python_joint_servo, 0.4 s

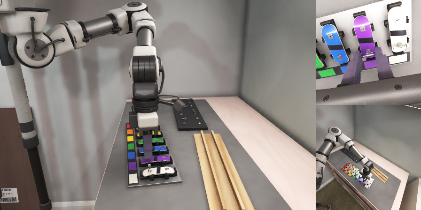R joints -32 106 106 131 88 68 -96, 550 -184 56, 0 -1 -100, -1 -100 1, 24. Torso joints 608. Base. Camera 500 -749 375, 13 94 -31, 99 -15 -2
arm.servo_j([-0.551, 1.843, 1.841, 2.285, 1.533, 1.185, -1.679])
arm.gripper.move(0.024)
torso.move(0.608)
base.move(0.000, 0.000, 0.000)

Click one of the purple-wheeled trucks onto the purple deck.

arm.servo_j([-0.546, 1.836, 1.855, 2.285, 1.549, 1.179, -1.684])
arm.gripper.move(0.000)
